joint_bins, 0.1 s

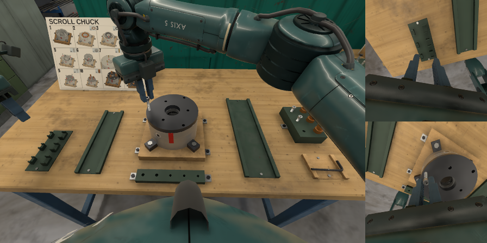R joints 98 -10 -89 57 -83 95 -153, 478 114 1040, 0 -1 -100, 66 -75 0, 12. L joints 80 79 -69 101 -90 101 -8, 409 443 1027, 1 0 -100, -49 -87 -1, 29. Torso joints 404. Base. Head 2 47. Camera 109 2 1331, 68 2 -73, 3 -100 0

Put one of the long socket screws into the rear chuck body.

127 128 127 128 128 127 128 0 128 128 128 128 128 128 128 67 128 128 128 128 128 128
